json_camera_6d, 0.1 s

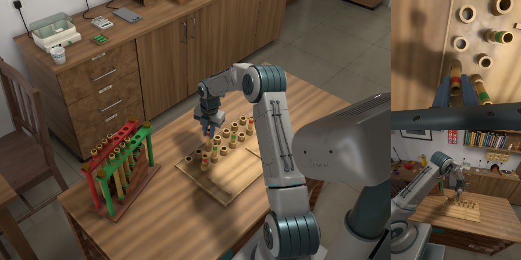R 52 15 1461, 0 72 69, 88 33 -34, 17. Base. Camera 1119, 0 -72 -69
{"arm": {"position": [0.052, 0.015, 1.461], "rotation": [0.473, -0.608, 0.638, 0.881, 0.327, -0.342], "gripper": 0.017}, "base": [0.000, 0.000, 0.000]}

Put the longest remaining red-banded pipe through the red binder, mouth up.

{"arm": {"position": [0.051, -0.009, 1.437], "rotation": [0.473, -0.609, 0.637, 0.881, 0.328, -0.341], "gripper": 0.011}, "base": [0.000, 0.000, 0.000]}
